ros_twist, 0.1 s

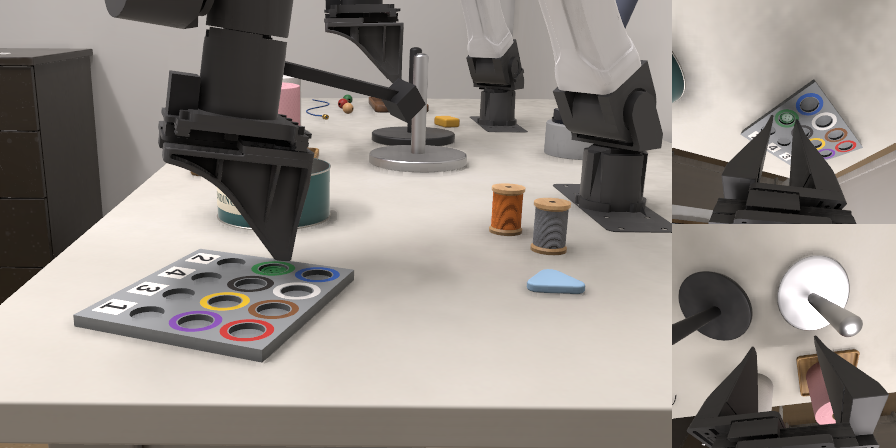R 271 16 114, -2 1 -100, -2 100 2, 75. L 387 526 29, 15 4 -99, -28 96 0, 28. Camera 341 1063 193, 1 -96 -27, -100 -1 1

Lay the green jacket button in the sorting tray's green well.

right_twist: {linear: {x: 0.000, y: 0.000, z: 0.000}, angular: {x: 0.00, y: 0.00, z: 0.00}}
right_gripper: {position: 0.075}
left_twist: {linear: {x: 0.025, y: -0.147, z: 0.142}, angular: {x: -0.08, y: 0.28, z: -0.15}}
left_gripper: {position: 0.027}
